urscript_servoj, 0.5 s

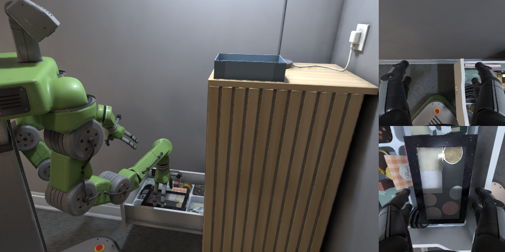R joints -28 -15 66 48 139 122 -57, 445 0 103, -1 0 -100, -72 -69 0, 126, tips 18 -71 147, 18 73 146, -18 73 147, -18 -74 147. L joints 2 -45 52 124 109 132 -108, 371 299 274, 39 38 -84, 68 -73 -1, 126, tips 18 74 147, 18 -74 147, -18 -74 147, -18 74 147. Torso joints 431. Camera -19 -894 894, 52 76 -40, 83 -56 1
servoj([-0.4927, -0.2639, 1.1437, 0.8309, 2.4174, 2.1237, -1.0013]) # right
rq_move(0) # right
set_thumb([0.018, -0.071, 0.147]) # right
set_index([0.018, 0.073, 0.146]) # right
set_middle([-0.018, 0.073, 0.147]) # right
set_ring([-0.018, -0.074, 0.147]) # right
servoj([0.0317, -0.7825, 0.9121, 2.1706, 1.9072, 2.3071, -1.8880]) # left
rq_move(0) # left
set_thumb([0.018, 0.074, 0.147]) # left
set_index([0.018, -0.074, 0.147]) # left
set_middle([-0.018, -0.074, 0.147]) # left
set_ring([-0.018, 0.074, 0.147]) # left
set_torso([0.431])

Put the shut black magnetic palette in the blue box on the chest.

servoj([-0.4916, -0.2474, 1.0866, 0.8320, 2.4537, 2.0610, -0.9676]) # right
set_thumb([0.018, -0.074, 0.146]) # right
set_index([0.018, 0.074, 0.146]) # right
set_middle([-0.018, 0.074, 0.147]) # right
